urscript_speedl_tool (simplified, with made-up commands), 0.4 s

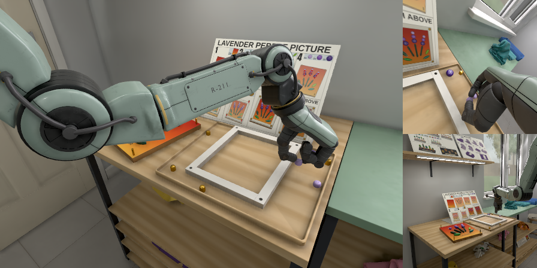R 216 367 440, -12 99 2, 98 12 -15, 3, tips 23 39 129, 25 70 131, 8 53 79, -13 50 71. Base. Camera 416, -3 52 85, 100 6 0

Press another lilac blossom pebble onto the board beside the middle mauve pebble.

speedl(in_tool([0.114, -0.170, -0.025, 0.00, 0.01, 0.04]), a=5)
rq_move(255)
set_thumb([0.000, 0.000, 0.000])
set_index([0.000, 0.000, 0.000])
set_middle([0.000, 0.000, 0.000])
set_ring([0.000, 0.001, -0.003])
set_base([0.000, 0.000, 0.000])
